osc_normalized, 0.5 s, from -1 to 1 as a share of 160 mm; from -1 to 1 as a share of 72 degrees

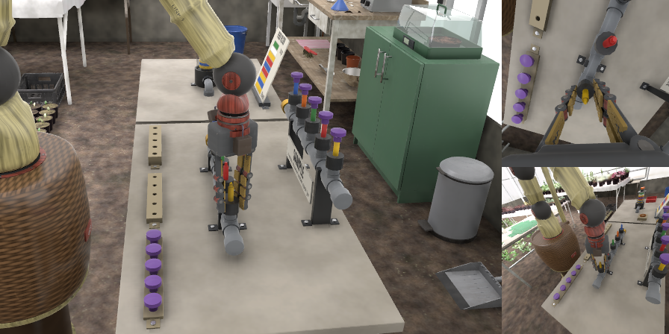R 533 -89 103, 0 0 -100, 86 50 0, 35. Camera 505 -1079 697, 6 89 -46, 100 -5 4

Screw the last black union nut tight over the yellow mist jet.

[0.002, -0.001, -0.001, -0.003, 0.007, -0.425, 0.62]
